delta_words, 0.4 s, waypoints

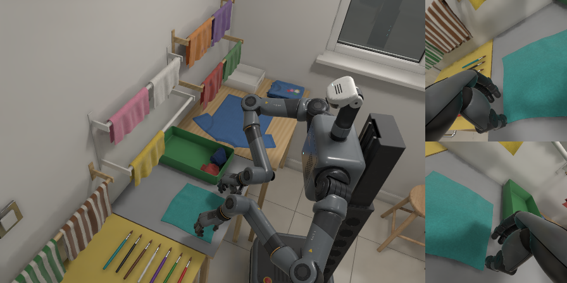R 152 1277 1016, 0 100 0, -74 0 67, 35, tips 17 21 124, 26 73 125, 6 73 125, -15 73 121. L 66 1272 821, 5 100 0, 100 -5 -2, 35, tips 17 -21 124, 26 -72 124, 6 -73 124, -15 -73 121. Base. Camera 1346, 5 68 73, 100 -7 0

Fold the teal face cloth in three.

R up 2 near 3 ccw 22 open 1t500500500i500500500m500499500r500500500 L right 6 away 7 tipaway 1 cw 26 tipleft 3 close 1t500499500i500500501m500500500r500500500 B500500500
